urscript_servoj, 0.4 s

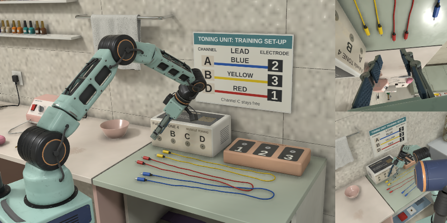R joints -5 47 -7 76 43 75 46, 580 172 129, -17 59 -79, -91 -40 -10, 48. Torso joints 274. Camera -418 -1038 728, 62 72 -31, 74 -67 -6
servoj([-0.0806, 0.8211, -0.1168, 1.3246, 0.7490, 1.3176, 0.7985])
rq_move(165)
set_torso([0.274])

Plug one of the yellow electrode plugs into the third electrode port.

servoj([-0.0344, 1.0323, -0.0839, 1.1836, 0.8513, 1.3190, 0.9004])
